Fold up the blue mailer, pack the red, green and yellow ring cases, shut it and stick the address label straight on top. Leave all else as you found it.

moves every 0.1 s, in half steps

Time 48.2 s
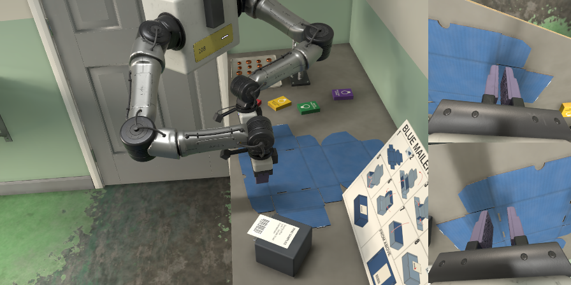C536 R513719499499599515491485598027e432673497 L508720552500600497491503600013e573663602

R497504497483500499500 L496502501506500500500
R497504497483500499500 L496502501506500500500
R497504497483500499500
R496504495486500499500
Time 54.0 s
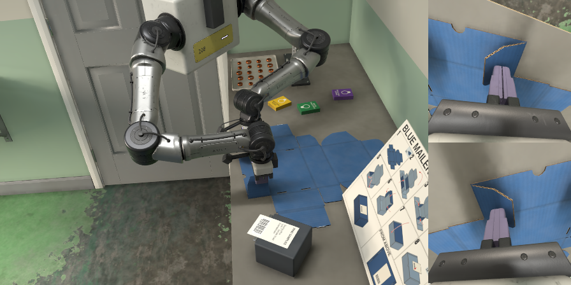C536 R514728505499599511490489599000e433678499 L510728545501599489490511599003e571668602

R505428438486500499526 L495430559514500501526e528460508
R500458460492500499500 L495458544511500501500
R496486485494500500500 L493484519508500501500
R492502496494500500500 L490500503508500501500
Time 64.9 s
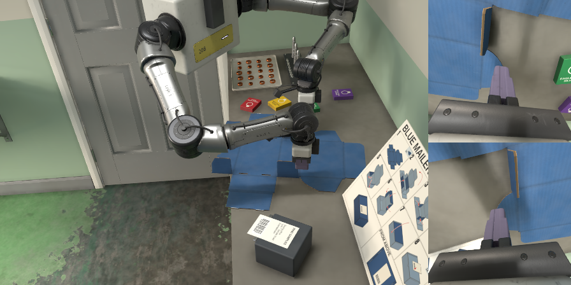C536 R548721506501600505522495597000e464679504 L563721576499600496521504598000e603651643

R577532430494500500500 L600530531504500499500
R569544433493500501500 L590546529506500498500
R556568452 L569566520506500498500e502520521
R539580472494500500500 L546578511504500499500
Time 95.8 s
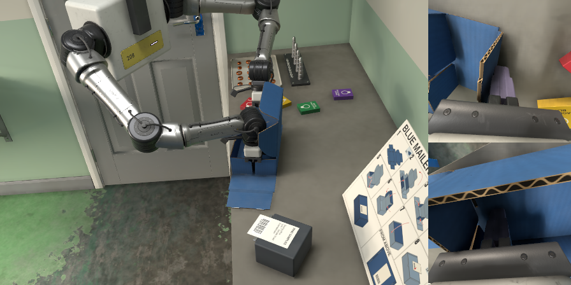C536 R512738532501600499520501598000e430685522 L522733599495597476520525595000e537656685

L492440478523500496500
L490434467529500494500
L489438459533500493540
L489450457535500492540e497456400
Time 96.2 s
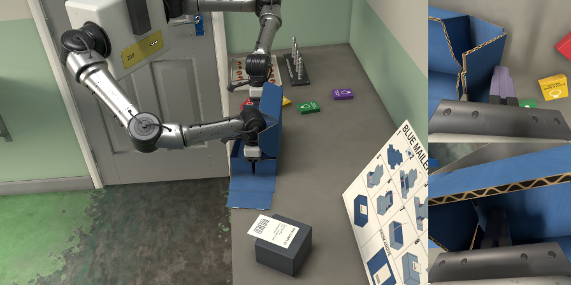C536 R512738532501600499520501598000e430685522 L520721592499600497520504598000e539649672

L491460458533502493540
L489474459529502494540
L488486458522500495540
L489500459515500496540
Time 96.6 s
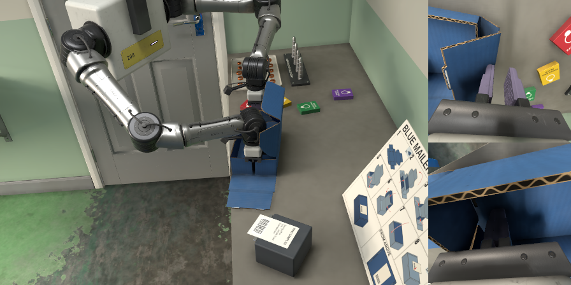C536 R512738532501600499520501598000e430685522 L519715584502599515520485597025e536644654

L490512461507500496540
L492520472504500499535
L494518484
L494514484
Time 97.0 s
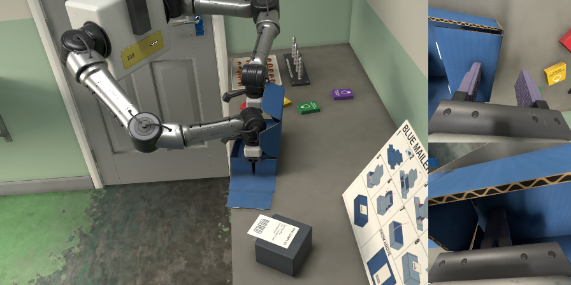C536 R512738532501600499520501598000e430685522 L518718578503598517519482597062e534646646

L493518482
L492526481
L492534481
L494526487
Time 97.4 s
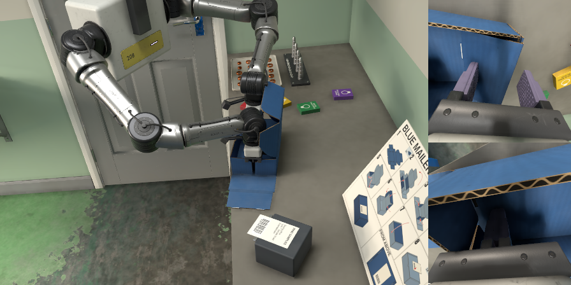C536 R512738532501600499520501598000e430685522 L516723574503599517520483597065e532649642

hold
L498504504
hold
L498504504502500499484
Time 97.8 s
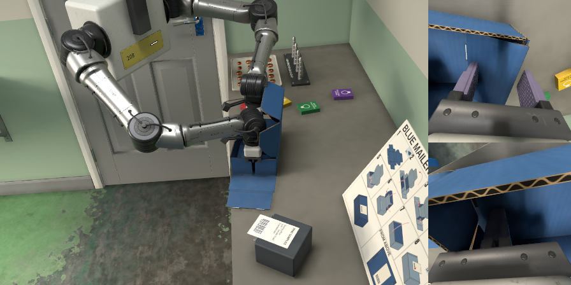C536 R512738532501600499520501598000e430685522 L516723573503599517520483597065e531650641

L498502504
hold
hold
hold
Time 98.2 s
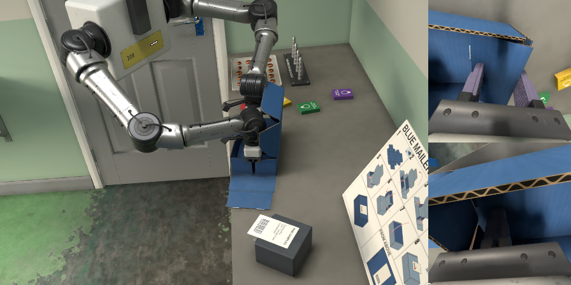C536 R512738532501600499520501598000e430685522 L516723573504598517519482597049e531650640

hold
L498506504
L500522506e497508497
L499540508501500502485e496516495
L500546516
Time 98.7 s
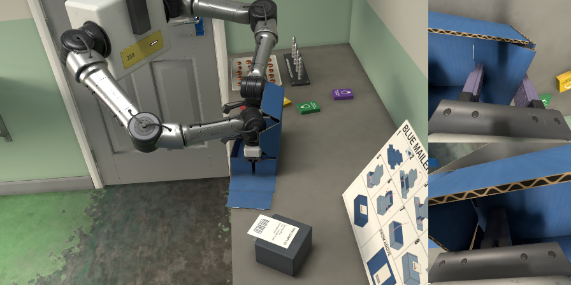C536 R512738532501600499520501598000e430685522 L517727574504598517519482596049e531651640

L501542523500500500474
L504534526
L504528526
L504526526
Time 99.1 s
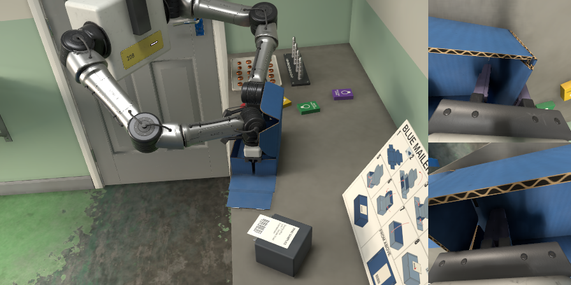C536 R512738532501600498520501598000e430686522 L517733577504599516519484597025e532654643

L501524520503500500490
L500518513503500500485
L500514513
hold
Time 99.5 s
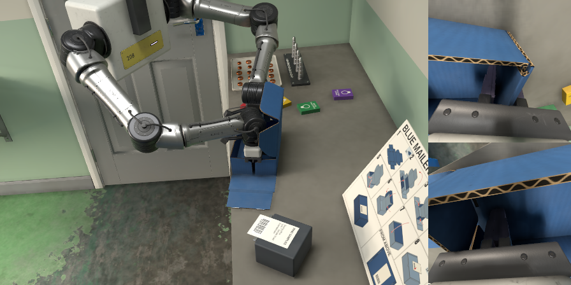C536 R512738532501600499520501598000e430686522 L517735577503599513519486597015e532655644

hold
hold
L500514513
L500526513
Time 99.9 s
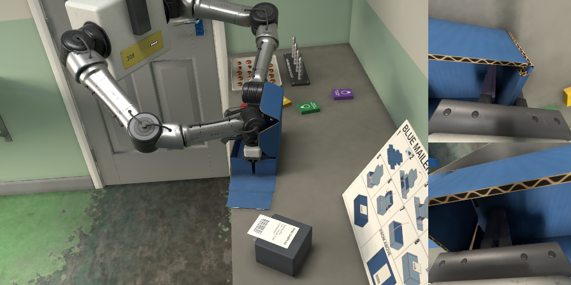C536 R512738532501600498520501598000e430686522 L517735577503599512519487597014e532656645

L500538513512500498510
L500540513512500498504
L499540514513500500520
hold
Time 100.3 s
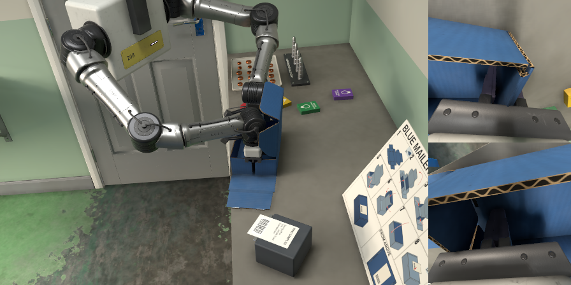C536 R512738532501600499520501598000e430685522 L517735577503599512519488597015e532656645

hold
L500530513
L500532513507500499500
hold
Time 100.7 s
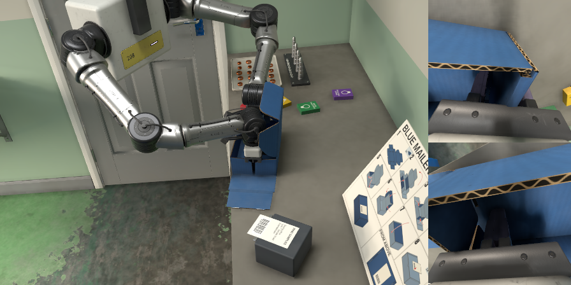C536 R512738532501600499520501598000e430686522 L517736578503599515519484597034e532656644

R491520508 L499532511
R485484510 L498526510
R479444512 L498522507504500502481
R472426510 L498520507
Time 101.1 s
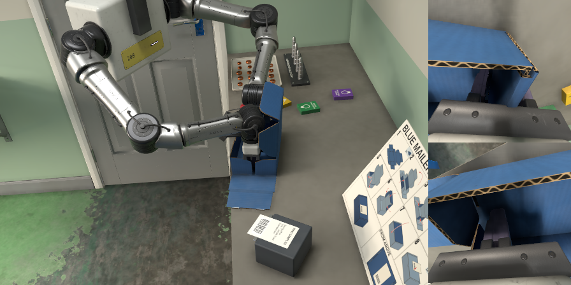C536 R510733533500600501520499598000e429685520 L517736578503599516519483597034e532657643

R471434506e479476468
R467448507
R464452501
R466464469
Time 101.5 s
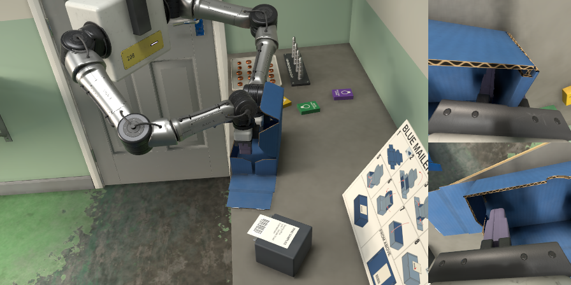C536 R503721534500600502520498598000e424681514 L517736578503599516519484597017e532657643

R467480431 L499520508504500499500
R469494408
R474502404500500500500
R482512405
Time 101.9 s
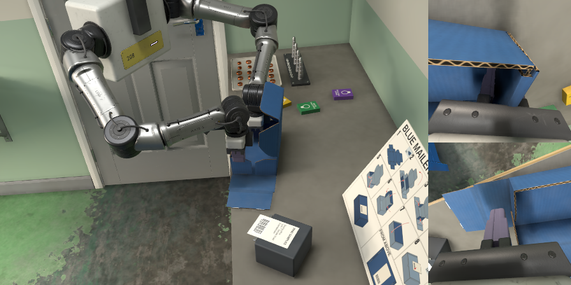C536 R498718517499600502520498598000e417678508 L517736578503599516519484597017e531656643

R491522406497500500500
R498528408
R501532408
R503536408
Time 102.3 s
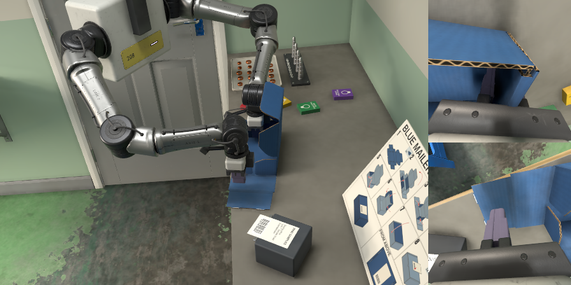C536 R497723498499600501519499598000e416676507 L517736578503599516519484597017e531656643

R503544414
R504560436
R502572462497500500500
R500554487
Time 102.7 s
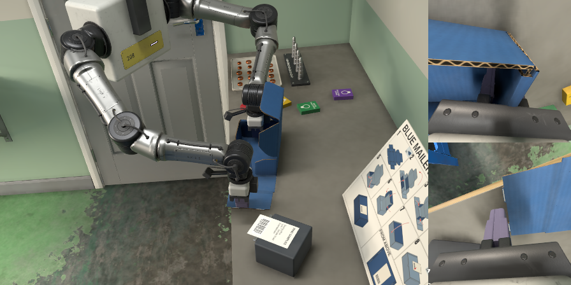C536 R498734483499600501520499598000e422676510 L517736578503599516519484597017e531656643

R499526498
R498506501499500498500
hold
hold
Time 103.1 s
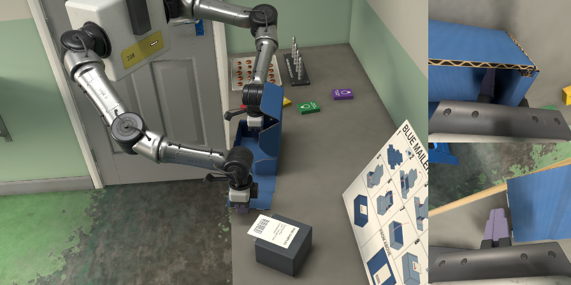C536 R498737483500600500519500598000e422678511 L517736578503599516519484597017e531656643

hold
hold
R497502503
R497502505
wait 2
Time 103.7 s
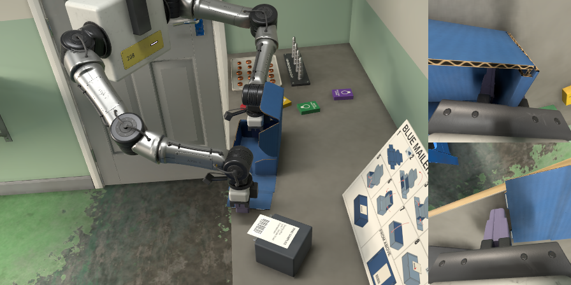C536 R498737483500600500519500598000e422678511 L517736578503599516519484597017e531656643

hold
R500510503
R501518504
R501516507
R499508511500502500500
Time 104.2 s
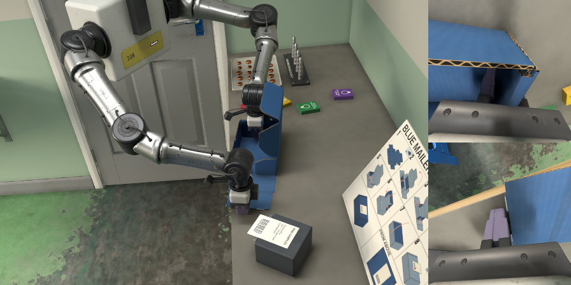C536 R498739484500600500520500598000e423678512 L517736578503599516519484597017e531656643

R500504516
R501504520
R500502516
R500498516
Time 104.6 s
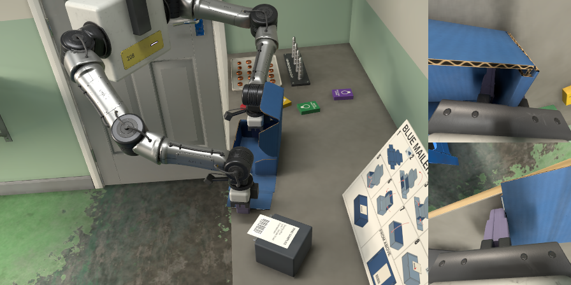C536 R498739484500600499520501598000e422679512 L517736578503599516520484597017e532656643

R501488517e499488493
R503474519e497484490
R504464523
R505462527
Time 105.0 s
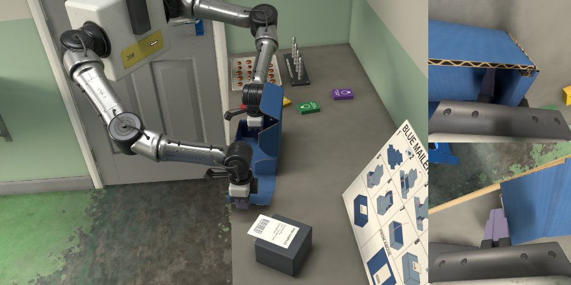C536 R499734486500600499520501598000e421676510 L517736578503599516520484597017e532656643

R507460533503500500500
R508462540506500500500
R511468553516500497500
R513480565529500494500
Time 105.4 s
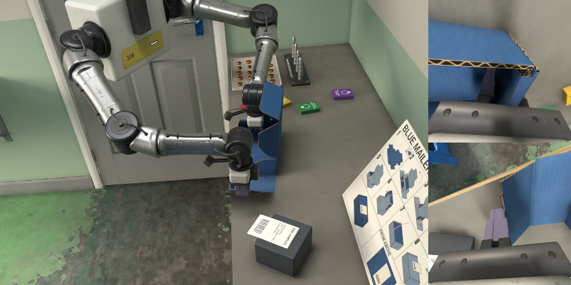C536 R500725491500600502520498598000e420674508 L517736578503599516520484597017e532656643

R515498571535500492500
R513512565535500492500
R505530540526502494500
R500546518516502497500
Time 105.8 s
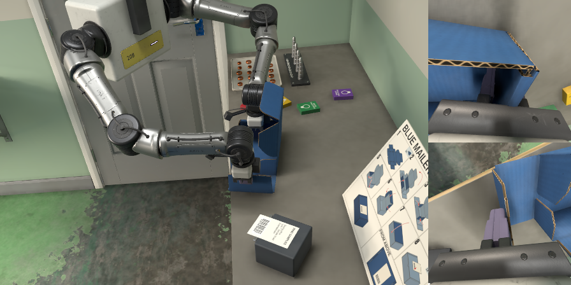C536 R502726502505597524519476595000e420678511 L517736578503599516520484597017e531656643

R498558504507500499500
R497552500
R497526503
R496494508496500501500
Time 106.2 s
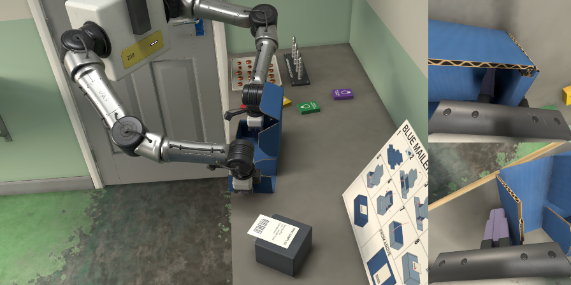C536 R502734502505596527519473594000e422681513 L517736578503599516520484597017e531656643

R501462517484500503500
R502444524475500505500
R504438536471500506500e499472483
R506440542468500506540
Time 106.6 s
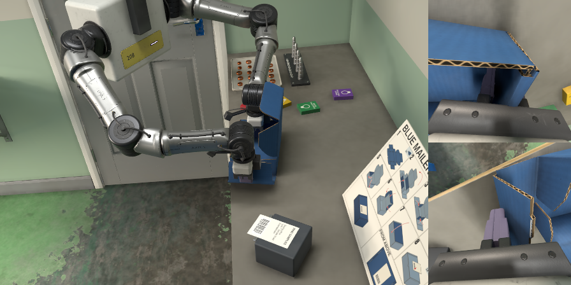C536 R503725506502599512520487597000e420678510 L517736578503599516520484597017e531656643

R508450546467500507540
R509462548467500507540
R509476548471500506540
R509488548480500504540
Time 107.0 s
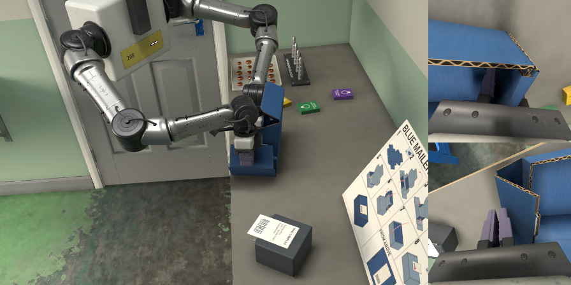C536 R505716514498599490520511597009e424674511 L517736578503599516520484597017e531656643

R509502545487500503540
R509514548494498502540
R508522540497498500538
R504520526
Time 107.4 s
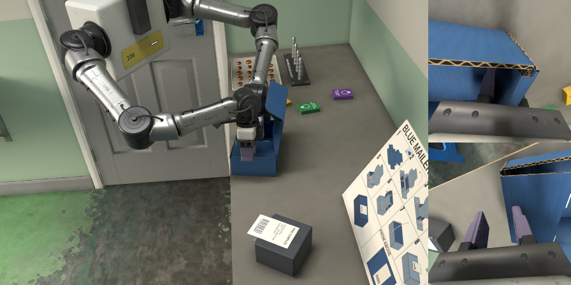C536 R506717522496599483520517597045e428675514 L517736578503599516520484597017e531656643

R501516520
R501520523
R504528526
R503536529
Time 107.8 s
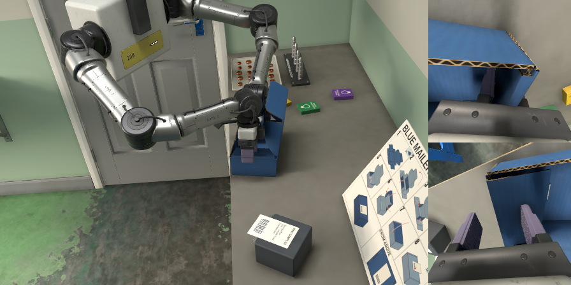C536 R507720526497599483520517597064e429677516 L517736578503599516520484597017e531656643

R501526520
hold
R497504500
R497504500500500500484 L498520507503500500517
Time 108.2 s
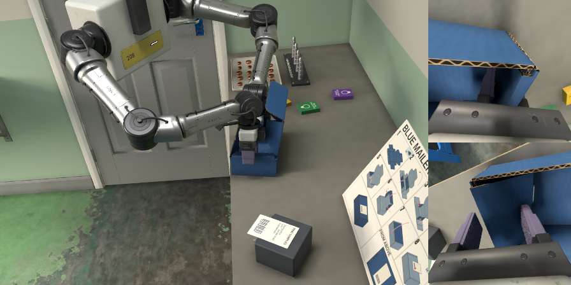C536 R508723528497599483520517597065e429679517 L517736578503599516520484597017e531656643

hold
R497502503
hold
hold
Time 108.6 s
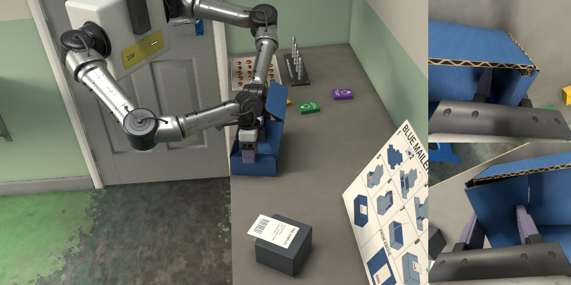C536 R508723528497599483520517597049e429679517 L517736578504599516520484597029e531656643

hold
R498506501 L498520507
R497522500
R497538497498500501485
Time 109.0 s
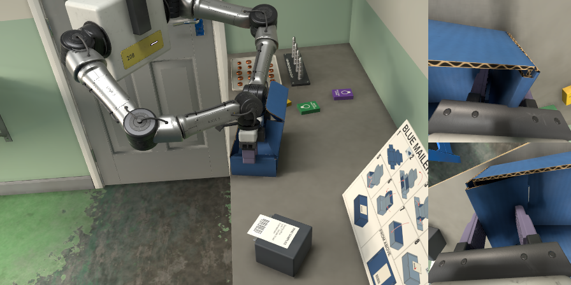C536 R508725528497599483520517597049e429679517 L517736578503599516520483597034e531657643

R495548491
R494544484498500501473
R492536478
R492526478
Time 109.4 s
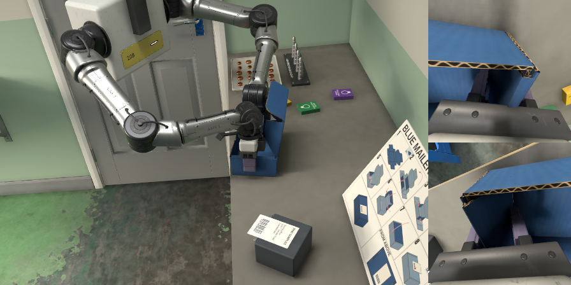C536 R507732526497599483520517597030e428682518 L517736578503599517520483597034e531657643

R493526482
R494526490500500503486
R494516492
hold
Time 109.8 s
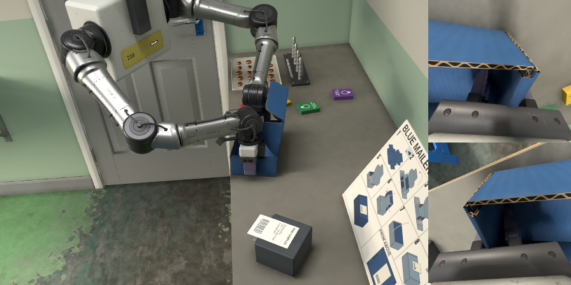C536 R507735524497599485519515597016e427683518 L517736578503599517520483597034e531657643

R495512494
hold
hold
R495514494
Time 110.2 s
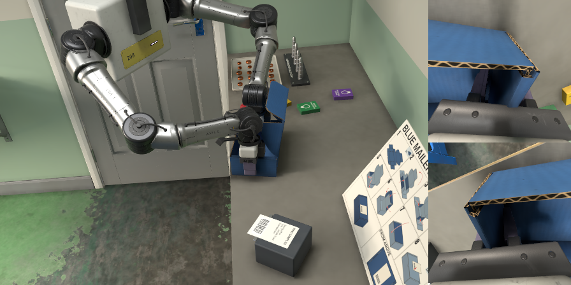C536 R507735524497599487519513597015e427683518 L517736578503599517520483597034e531657643

R494526492
R494538492491500502510
R494540492490500503504
R494540492490500503520
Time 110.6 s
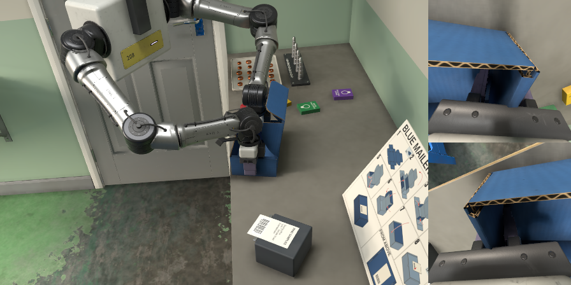C536 R507735524498599487520513597016e427683518 L517736578503599516520483597034e531656643

hold
hold
hold
hold
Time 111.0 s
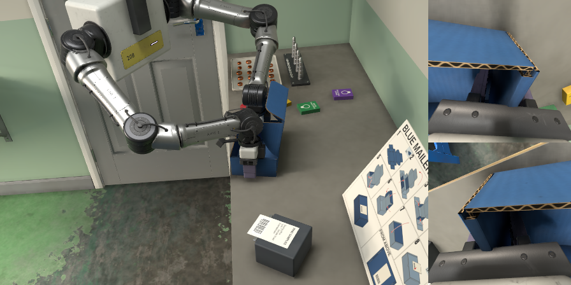C536 R507736523497599483519517597035e428683519 L517736578503599516520483597034e531656643

hold
hold
R496524501
R495518504
hold
